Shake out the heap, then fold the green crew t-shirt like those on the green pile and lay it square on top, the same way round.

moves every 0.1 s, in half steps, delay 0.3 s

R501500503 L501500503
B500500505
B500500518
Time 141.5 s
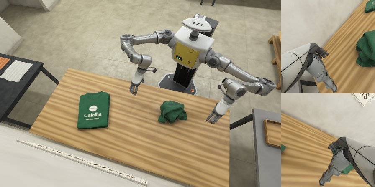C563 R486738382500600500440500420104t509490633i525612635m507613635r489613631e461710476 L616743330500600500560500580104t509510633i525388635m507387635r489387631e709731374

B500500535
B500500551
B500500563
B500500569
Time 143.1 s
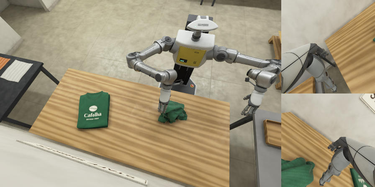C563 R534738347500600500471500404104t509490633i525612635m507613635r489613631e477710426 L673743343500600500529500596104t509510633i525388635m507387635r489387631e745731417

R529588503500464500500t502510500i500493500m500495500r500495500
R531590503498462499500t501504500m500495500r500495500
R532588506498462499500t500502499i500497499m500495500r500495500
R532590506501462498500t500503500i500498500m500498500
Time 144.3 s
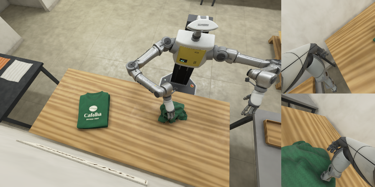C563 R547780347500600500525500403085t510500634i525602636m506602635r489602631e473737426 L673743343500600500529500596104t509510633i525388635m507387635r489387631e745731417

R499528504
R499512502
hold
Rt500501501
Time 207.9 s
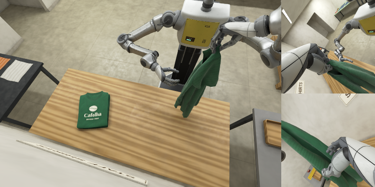C563 R553694377599511492492500400059t513514634i525589636m507588635r488589631e458713477 L577617359473596491572514431000t518456634i527445636m506446636r489449632e657638366

R534500489500492500500 Lt506459476
R531500486500488500500 Lt506459476
R522502483499482502500 Lt506459476
R507502477501480503500e482412452 Lt506458476
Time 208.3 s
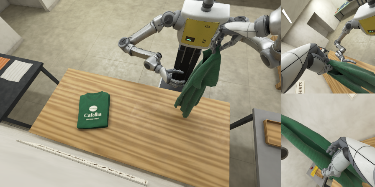C563 R560694374599510498498500400059t513514634i525589636m507588635r488589631e460714470 L577617358473596491572514431000t518456634i527445636m506446636r489449632e657638366

R501500475501480503500 Lt506458476
R504498478500476500500 Lt506459476
R508498479500474500500 Lt506459476
R509498482500474500500 Lt506459476
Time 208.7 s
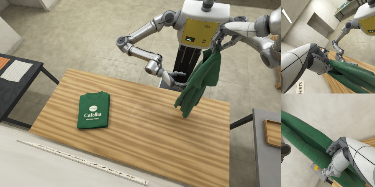C563 R563694370599511511511500401059t513514634i525589636m507588635r488589631e458702460 L577617358473596491572514432000t518456634i527445636m506446636r489449632e657638366

R512498485499476502500 Lt506458476
R512500490499476502500 Lt506458476
R514500491499476502500 Lt506459476
R514502491500476500500 Lt506459476
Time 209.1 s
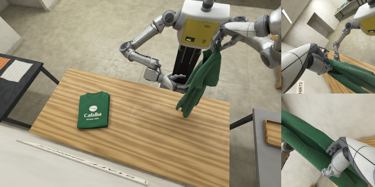C563 R565694367595510529529500404059t513514634i525589636m507588635r488589631e466711451 L577617358473596491572514431000t518456634i527445636m506446636r489449632e657638366

R514500491500476500500 Lt506459476
R511500494500480500500 Lt506458476
Lt506458476
R504500501 Lt506459476
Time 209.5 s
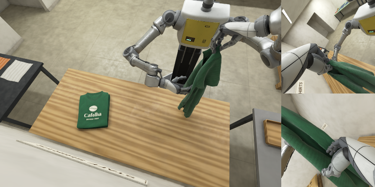C563 R567694365589511545545500411059t513514634i525589636m507588635r488589631e473714441 L577617358473596491572514431000t518456634i527445636m506446636r489449632e657638366

Lt506459476
Lt506459476
Lt506458476
Lt506458476
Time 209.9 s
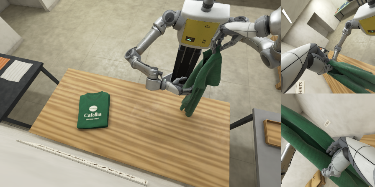C563 R568694365587511549549500413059t513514634i525589636m507588635r488589631e475714439 L577617359473596491572514431000t518456634i527445636m506446636r489449632e657638366

Lt506459476
Lt506459476
Lt506459476
Lt506458476
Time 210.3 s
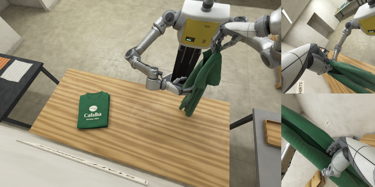C563 R568694364587511549549500413059t513514634i525589636m507588635r488589631e475714439 L577617358473596491572514432000t518456634i527445636m506446636r489449632e657638366

Lt506458476
Lt506459476
Lt506459476
Lt506459476
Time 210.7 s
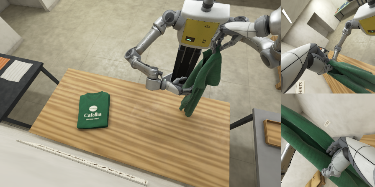C563 R568694364587511549549500413059t513514634i525589636m507588635r488589631e475714439 L577617358473596491572514431000t518456634i527445636m506446636r489449632e657638366

Lt506458476
Lt506458476
Lt506459476
R501500503500498500500t500498500i500501500m500502500r500502500 Lt506459476
R507500498500492500500t499495500i500505500m500505500r500505500 Lt506459476
R515500495500484500500t499492500i500508500m500508500r500508500 Lt506458476
R521500491500480500500 Lt506458476
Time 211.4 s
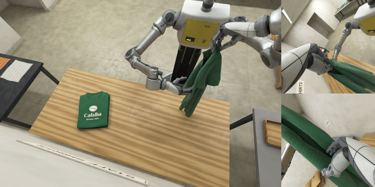C563 R568694364587511549549500413059t512513634i525589636m507588635r488589631e475714439 L577617358473596491572514431000t518456634i527445636m506447636r489449632e657638366

R523500492500478500500 Lt506459476
R522502493498478499500 Lt506459476
R521500495498478499500 Lt506458476
R515500501500482500500 Lt506458476
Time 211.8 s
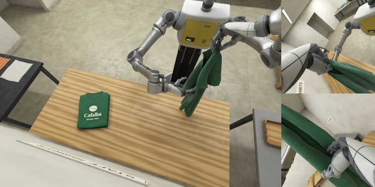C563 R571694363580510560560500420074t511506634i525596636m507596635r488597631e481713431 L577617358473596491572514432000t518456634i527445636m506446636r489449632e657638366

R509500510499486502500 Lt506458476
R504502517499488502500 Lt506459476
R504500519500490500500e505494491 Lt506459476
R504500517500490500500e505492491 Lt506458476
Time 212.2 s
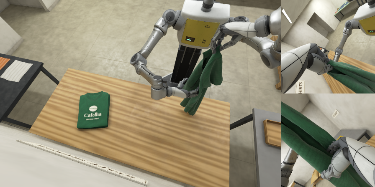C563 R573694363571510570570500429075t511506634i525597636m507596635r488597631e487712425 L578617358473596491572514431000t518456634i527445636m506446636r489449632e657638366

R504500517500490500500 Lt506458476
R504500512500492500500 Lt506458476
Lt506459476
Lt506459476
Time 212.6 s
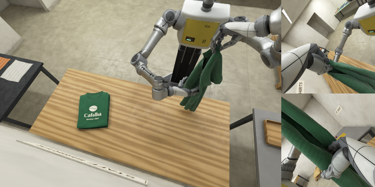C563 R574694366566510575575500434075t511506634i525597636m507596635r488597631e488711424 L577617358473596491572514431000t518456634i527445636m506446636r489449632e657637366

Lt506458476
Lt506458476
Lt506458476
Lt506459476
